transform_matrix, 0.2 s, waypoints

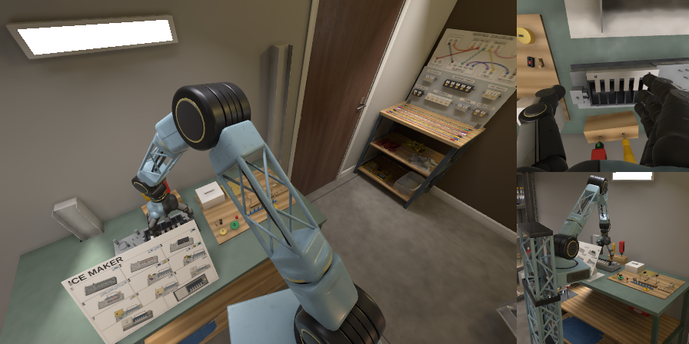R 601 446 144, 2 0 -100, -24 97 0, 131, tips 0 -80 176, 30 76 178, 0 75 178, -30 75 178. Base. Camera 20 184 928, 71 -17 -69, -24 -97 0
matrix: -0.971 -0.239 0.024 0.601 -0.239 0.971 0.002 0.446 -0.024 -0.003 -1.000 0.144; gripper: 0.131; thumb: 0.000 -0.080 0.176; index: 0.030 0.076 0.178; middle: 0.000 0.075 0.178; ring: -0.030 0.075 0.178
base: 0.000 0.000 0.000

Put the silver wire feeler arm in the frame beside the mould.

matrix: -0.995 -0.094 0.012 0.628 -0.095 0.996 -0.006 0.401 -0.012 -0.007 -1.000 0.154; gripper: 0.120; thumb: 0.000 -0.076 0.176; index: 0.030 0.066 0.178; middle: 0.000 0.065 0.178; ring: -0.030 0.064 0.178
